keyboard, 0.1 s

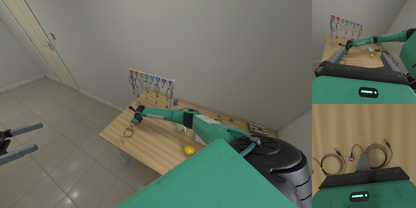R -190 767 565, -37 91 19, 42 -2 91, 0. L -402 316 176, 79 15 59, 61 -18 -77, 110. Base. Head -29 44. Camera 782, 0 69 72, 100 0 0

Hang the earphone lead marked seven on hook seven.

-
